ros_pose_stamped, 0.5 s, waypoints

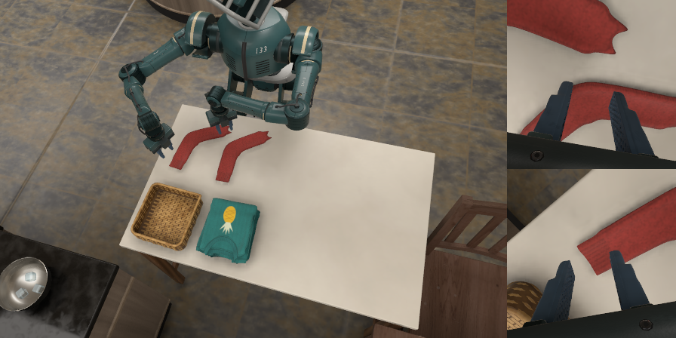R 495 -246 90, 1 1 -100, -91 41 0, 37. L 339 -48 87, 1 0 -100, -59 81 0, 38. Base. Camera 1118 411 1407, -42 -20 -88, -28 96 -8
right_pose: {position: {x: 0.4953, y: -0.2459, z: 0.0901}, orientation: {x: -0.544, y: 0.839, z: 0.002, w: 0.005}}
right_gripper: {position: 0.0371}
left_pose: {position: {x: 0.3390, y: -0.0475, z: 0.0875}, orientation: {x: -0.311, y: 0.950, z: 0.000, w: 0.006}}
left_gripper: {position: 0.0383}
base: {forward: 0.0000, left: 0.0000, turn_left: 0.000}

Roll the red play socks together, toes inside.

right_pose: {position: {x: 0.5017, y: -0.2217, z: 0.0558}, orientation: {x: -0.676, y: 0.737, z: 0.000, w: 0.003}}
left_pose: {position: {x: 0.3008, y: -0.0792, z: 0.0526}, orientation: {x: -0.246, y: 0.969, z: 0.002, w: 0.003}}
base: {forward: 0.0000, left: 0.0001, turn_left: 0.000}
